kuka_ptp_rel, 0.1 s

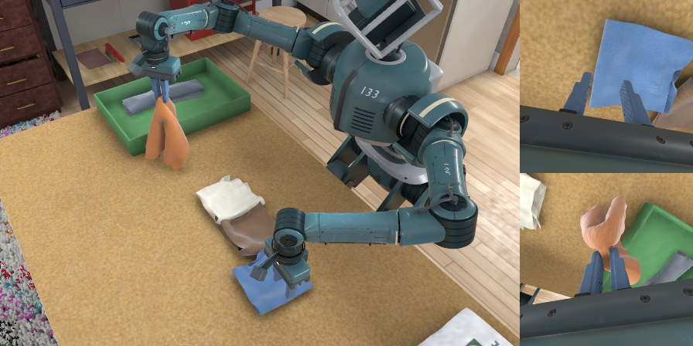R joints 110 43 -90 73 -81 107 -12, 533 -299 236, 1 -2 -100, 68 -73 2, 11. L joints 103 51 -109 91 -80 80 38, 501 280 60, 0 -4 -100, 0 -100 4, 40. Torso joints 278. Base. Camera 871 787 999, -37 -62 -69, -86 51 1

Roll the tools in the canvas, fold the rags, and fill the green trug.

R: PTP_REL {A1 1.67, A2 -0.10, A3 -1.41, A4 0.46, A5 1.56, A6 -0.06, A7 -2.78}
R: GRIP(8.4)
L: PTP_REL {A1 0.04, A2 0.00, A3 0.02, A4 -0.02, A5 0.04, A6 0.05, A7 -0.02}
